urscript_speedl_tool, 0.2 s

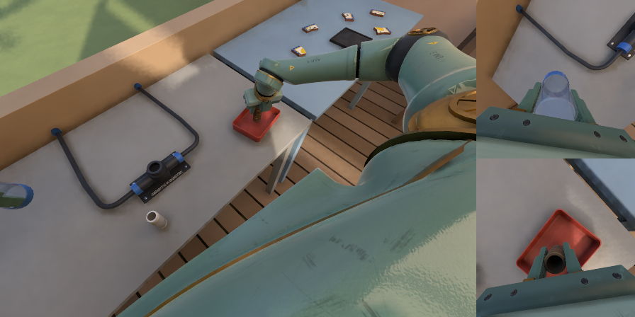R 69 549 521, -9 94 32, 96 -1 28, 29. L -497 407 146, -22 94 25, 90 30 -33, 54. Base. Camera 1373, 0 87 50, 100 0 0

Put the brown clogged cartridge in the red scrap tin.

speedl(in_tool([-0.016, -0.004, 0.046, 0.00, 0.00, 0.00]), a=5) # right
rq_move(255) # right
speedl(in_tool([0.000, 0.000, 0.000, 0.00, 0.00, 0.00]), a=5) # left
rq_move(151) # left
set_base([0.000, 0.000, 0.00])
